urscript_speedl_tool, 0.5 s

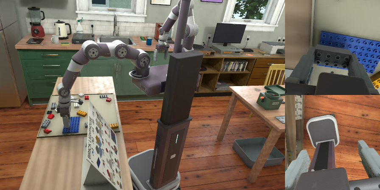R 197 563 1616, 0 100 0, 84 0 54, 94. L -397 798 999, -1 100 0, -19 0 98, 62. Base. Camera 866, 4 50 87, 100 -8 0

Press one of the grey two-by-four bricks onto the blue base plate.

speedl(in_tool([0.000, 0.000, 0.000, 0.00, 0.00, 0.00]), a=5) # right
rq_move(0) # right
speedl(in_tool([-0.003, 0.002, 0.046, 0.00, 0.00, 0.00]), a=5) # left
rq_move(113) # left
set_base([0.000, 0.000, 0.000])
